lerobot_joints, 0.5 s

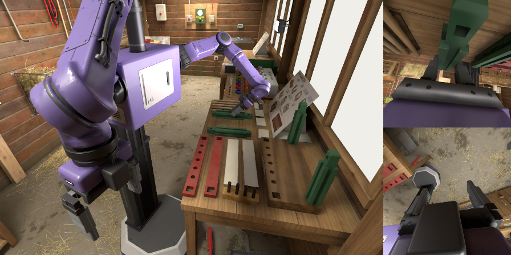R joints 158 -13 -49 115 48 -73 -38, 366 -459 328, 0 0 -100, 0 -100 0, 94. L joints 123 69 16 91 88 106 -14, 304 460 76, -64 -19 -75, 29 -96 0, 39. Torso joints 834. Base. Camera 604 -593 638, -42 74 -53, 88 48 -2
{"right_j1.pos": 158.3, "right_j2.pos": -13.0, "right_j3.pos": -48.5, "right_j4.pos": 115.3, "right_j5.pos": 48.4, "right_j6.pos": -73.2, "right_j7.pos": -38.4, "right_grip.pos": 100, "left_j1.pos": 123.4, "left_j2.pos": 68.9, "left_j3.pos": 16.3, "left_j4.pos": 91.3, "left_j5.pos": 87.7, "left_j6.pos": 105.8, "left_j7.pos": -14.0, "left_grip.pos": 42, "t1.pos": 834.2, "forward.pos": 0.0, "left.pos": 0.0, "turn_left.pos": 0.0}

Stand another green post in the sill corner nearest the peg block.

{"right_j1.pos": 158.4, "right_j2.pos": -13.0, "right_j3.pos": -48.5, "right_j4.pos": 115.3, "right_j5.pos": 48.3, "right_j6.pos": -73.1, "right_j7.pos": -38.5, "right_grip.pos": 100, "left_j1.pos": 131.0, "left_j2.pos": 70.3, "left_j3.pos": 12.6, "left_j4.pos": 93.6, "left_j5.pos": 84.7, "left_j6.pos": 110.9, "left_j7.pos": -15.3, "left_grip.pos": 31, "t1.pos": 834.3, "forward.pos": 0.0, "left.pos": 0.0, "turn_left.pos": 0.0}
